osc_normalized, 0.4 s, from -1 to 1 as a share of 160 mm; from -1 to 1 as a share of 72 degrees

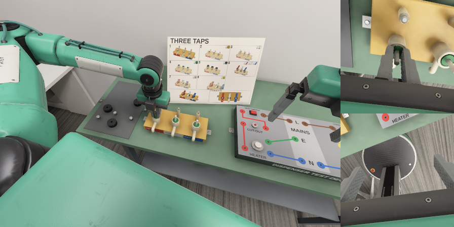R 395 -156 287, 0 0 -100, 0 -100 0, 110. L 419 239 78, 0 0 -100, 18 -98 0, 13. Base. Head 25 52. Camera 120 32 544, 56 26 -79, 43 -90 0

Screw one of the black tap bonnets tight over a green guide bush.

[0.000, 0.002, 0.000, 0.000, 0.000, 0.000, -1.00, 0.000, 0.007, 0.245, 0.000, 0.000, 0.000, 0.76, 0.000, 0.000, 0.000, 0.000, 0.000]
